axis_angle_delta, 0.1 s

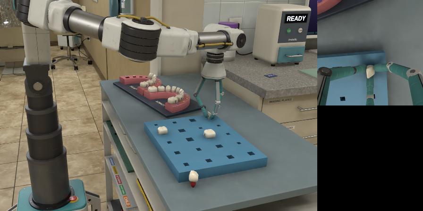R 600 -320 46, 0 0 -100, 83 -56 0, 13, tips 0 -13 199, 12 7 199, -11 6 199. Base. Camera 66 -1328 527, 29 88 -37, 95 -31 2

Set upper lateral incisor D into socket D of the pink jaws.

position: 0.0 0.1 2.6; rotation: 0.14 0.14 -0.98 0.2; gripper: 0.0; thumb: 0.0 0.9 -0.3; index: -1.1 -0.7 -0.4; middle: 1.3 -0.8 -0.5
base: 0.0 0.0 0.0
